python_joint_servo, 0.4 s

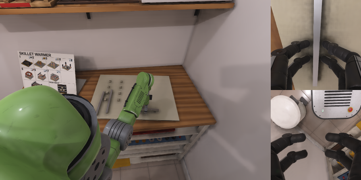R joints -5 -40 -9 136 147 104 62, 173 -190 768, 0 0 -100, 0 100 0, 34, tips 19 -25 130, 18 25 131, -18 25 131, -18 -25 130. L joints 17 -7 72 36 135 127 -28, 514 330 905, 0 0 -100, 83 56 0, 22, tips 18 19 147, 18 -19 146, -18 -19 146, -18 19 147. Torso joints 752. Base. Head 39 46. Camera 94 52 1601, 54 44 -72, 63 -77 0
right.servo_j([-0.084, -0.700, -0.158, 2.371, 2.566, 1.823, 1.080])
right.gripper.move(0.034)
right.move_thumb(0.019, -0.025, 0.130)
right.move_index(0.018, 0.025, 0.131)
right.move_middle(-0.018, 0.025, 0.131)
right.move_ring(-0.018, -0.025, 0.130)
left.servo_j([0.295, -0.123, 1.255, 0.635, 2.357, 2.210, -0.488])
left.gripper.move(0.022)
left.move_thumb(0.018, 0.019, 0.147)
left.move_index(0.018, -0.019, 0.146)
left.move_middle(-0.018, -0.019, 0.146)
left.move_ring(-0.018, 0.019, 0.147)
torso.move(0.752)
base.move(0.000, 0.000, 0.000)
head.move(0.684, 0.800)

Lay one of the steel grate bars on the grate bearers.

right.servo_j([-0.084, -0.699, -0.158, 2.371, 2.565, 1.824, 1.080])
left.servo_j([0.295, -0.122, 1.248, 0.639, 2.364, 2.201, -0.483])
left.gripper.move(0.016)
left.move_thumb(0.018, 0.015, 0.147)
left.move_index(0.018, -0.016, 0.146)
left.move_middle(-0.018, -0.016, 0.146)
left.move_ring(-0.018, 0.015, 0.147)
head.move(0.682, 0.800)
